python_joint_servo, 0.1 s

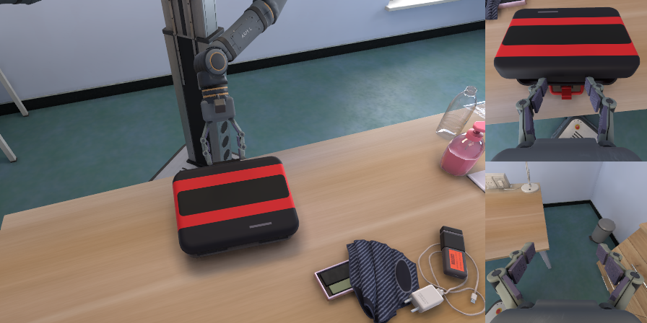R joints 5 25 101 54 -50 146, 613 -232 319, 75 43 -50, 51 -86 4, 106. L joints -34 29 112 -8 -57 65, 352 402 117, 43 37 -82, 65 -76 0, 70. Torso joints 871. Camera 842 727 692, -61 -34 -71, -47 88 -2
right.servo_j([0.081, 0.443, 1.765, 0.950, -0.881, 2.542])
right.gripper.move(0.106)
left.servo_j([-0.594, 0.513, 1.953, -0.131, -0.987, 1.132])
left.gripper.move(0.070)
torso.move(0.871)

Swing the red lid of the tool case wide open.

right.servo_j([0.082, 0.442, 1.764, 0.948, -0.883, 2.543])
left.servo_j([-0.588, 0.810, 2.069, 0.081, -1.109, 1.262])
left.gripper.move(0.063)
